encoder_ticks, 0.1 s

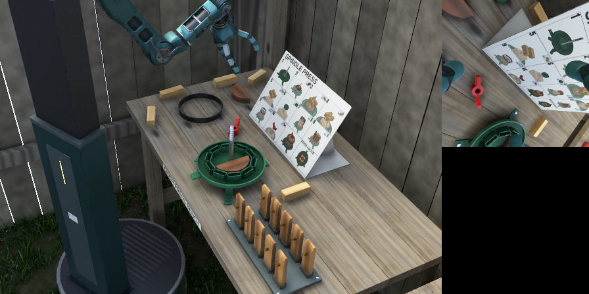R joints 23 25 97 21 -109 77, 534 -200 276, 25 -44 -86, -18 -89 41, 124, tips 0 -71 153, 61 35 153, -60 35 153. Torso joints 834. Base. Camera -953 -1218 1302, 63 46 -63, 60 -80 1
2306,2330,3156,2285,809,2927,124,0,-71,153,61,35,153,-60,35,153,834,0,0,2048

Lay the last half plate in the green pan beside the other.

2264,2448,3030,2329,895,3223,124,0,-72,153,60,35,153,-60,34,153,834,0,0,2048
